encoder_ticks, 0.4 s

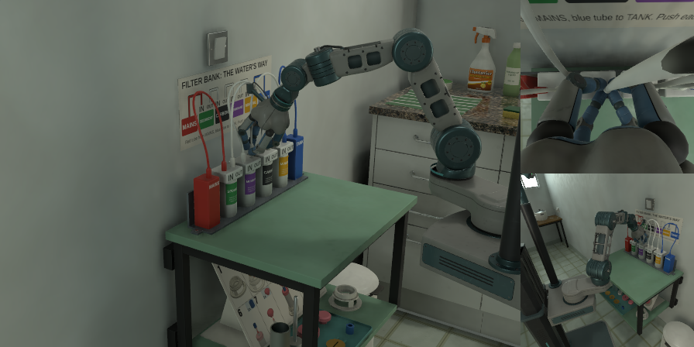R joints 8 -52 21 91 20 36 147, 671 271 174, 53 13 -84, -38 -84 -37, 9, tips 0 -15 156, 15 0 157, 0 14 156, -14 0 157. Torso joints 525. Camera -655 1367 719, 72 -61 -34, -65 -76 1
2145,1453,2292,3084,2273,2462,3722,9,0,-15,156,15,0,157,0,14,156,-14,0,157,525

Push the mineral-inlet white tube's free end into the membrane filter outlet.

2147,1451,2302,3094,2267,2443,3730,0,0,11,139,-23,0,127,0,-23,127,25,0,126,525
